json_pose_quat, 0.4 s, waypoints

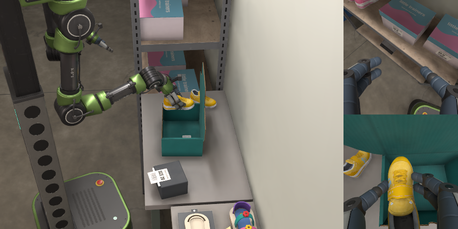R 502 -186 160, 54 -22 -81, -37 -93 1, 39, tips 0 -28 145, 12 26 146, -12 30 147. L 369 490 88, 62 16 -77, 26 -97 0, 70, tips 0 44 146, 12 -43 147, -12 -43 147. Base. Camera -181 -1601 1438, 31 69 -65, 91 -41 0
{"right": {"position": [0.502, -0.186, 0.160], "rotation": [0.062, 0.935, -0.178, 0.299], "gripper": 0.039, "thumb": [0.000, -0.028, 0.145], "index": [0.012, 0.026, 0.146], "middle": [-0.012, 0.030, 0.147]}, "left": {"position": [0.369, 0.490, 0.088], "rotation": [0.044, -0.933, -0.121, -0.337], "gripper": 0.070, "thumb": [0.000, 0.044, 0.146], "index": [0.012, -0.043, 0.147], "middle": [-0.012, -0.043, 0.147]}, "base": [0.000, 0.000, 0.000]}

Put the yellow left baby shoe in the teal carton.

{"right": {"position": [0.510, -0.220, 0.146], "rotation": [0.066, 0.929, -0.203, 0.303], "gripper": 0.024, "thumb": [0.000, -0.017, 0.142], "index": [0.012, 0.018, 0.144], "middle": [-0.012, 0.018, 0.144]}, "left": {"position": [0.370, 0.490, 0.087], "gripper": 0.071, "index": [0.012, -0.043, 0.146], "middle": [-0.012, -0.043, 0.146]}}
